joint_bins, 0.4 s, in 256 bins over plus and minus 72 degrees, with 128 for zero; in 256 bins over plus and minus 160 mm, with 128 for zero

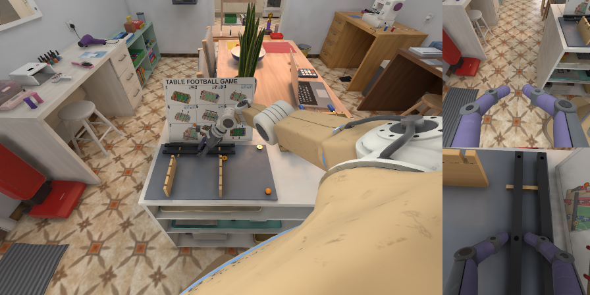R joints 53 23 -9 16 -59 -27 79, 550 -315 27, 36 43 -83, 76 -65 0, 23, tips 0 -20 146, 0 19 147. L joints -24 74 18 117 -42 -1 159, 407 382 208, 63 -44 -64, -57 -82 0, 17, tips 0 17 146, 0 -17 146. Torso joints 528. Base. Head -40 48. Camera 79 -50 646, 51 -43 -74, -64 -77 0

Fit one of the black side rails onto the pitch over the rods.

128 128 128 127 129 128 127 27 128 132 128 128 123 128 128 128 128 128 128 128 128 35 128 128 128 128 128 128 128 128 128 128 128 128
